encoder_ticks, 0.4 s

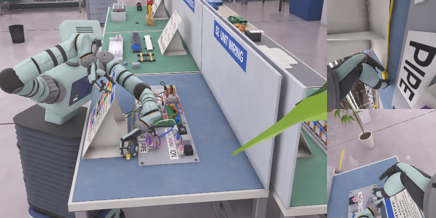R joints 148 95 -87 123 136 -121 -146, 493 -269 1124, 71 38 -60, 0 -84 -54, 17, tips 13 19 104, 13 60 105, 6 36 62. L joints 90 5 -52 54 125 -75 -98, 529 -231 811, 30 -62 -72, 90 44 0, 17, tips 12 -19 104, 13 -60 105, 5 -36 62. Torso joints 120. Base. Camera 1271 -1422 1660, -39 82 -42, 90 43 -2
3729,3125,1053,3452,3599,675,385,17,13,19,104,13,60,105,6,36,62,3071,2107,1456,2659,3475,1195,937,17,12,-19,104,13,-60,105,5,-36,62,120,0,0,2048

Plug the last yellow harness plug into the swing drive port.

3729,3125,1054,3451,3599,675,385,17,13,18,104,13,60,105,6,37,61,3072,2107,1455,2657,3474,1196,936,7,12,-25,104,13,-52,106,5,-37,62,119,0,0,2048
